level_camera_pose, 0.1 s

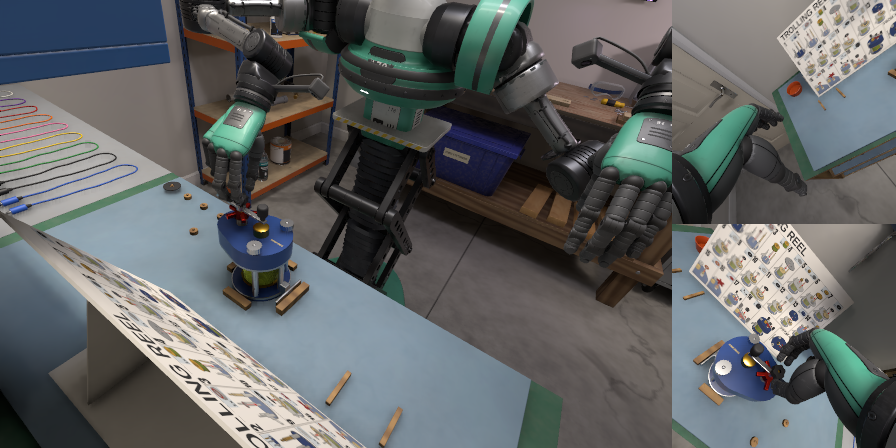R -120 323 493, -1 100 -2, -36 -3 -93, 28, tips 15 25 124, 24 68 125, 7 69 125, -10 39 65, -21 39 59. L 337 218 338, 0 100 0, 56 0 83, 96, tips 15 12 123, 21 -106 124, 4 -106 125, -13 -107 122, -28 -104 102. Base. Camera 525, 8 60 79, 99 -12 0
R470581373499600498464497407028t500500500i500500500m500500500r500500500l500500500 L584555334500600500556500583096t500500500i500500500m500500500r500500500l500500500 B500500500

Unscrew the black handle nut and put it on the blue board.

R470582373497600499423497436028r500501500
